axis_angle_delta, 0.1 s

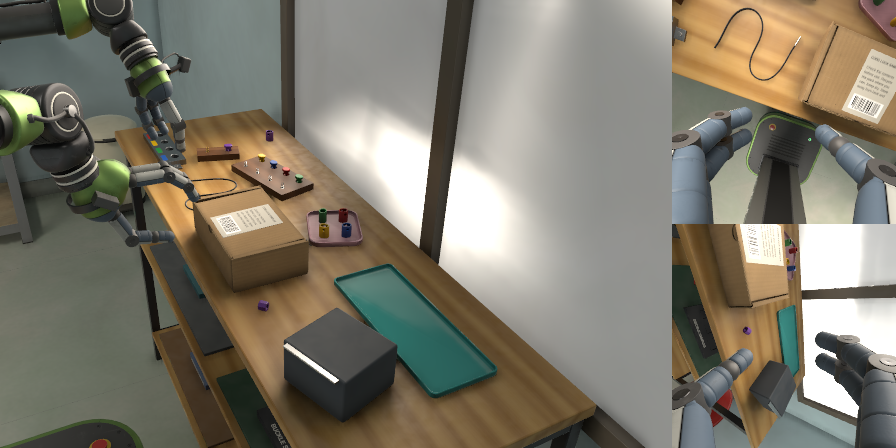R 314 -145 193, 85 -1 -53, 53 -1 85, 60, tips 0 -39 145, 12 38 146, -12 38 146. L 380 133 195, 19 7 -98, 25 -97 -2, 60, tips 0 39 145, 12 -38 147, -12 -38 147. Base. Camera 117 -989 682, 42 75 -51, 88 -47 3

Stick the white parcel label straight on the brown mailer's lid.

done
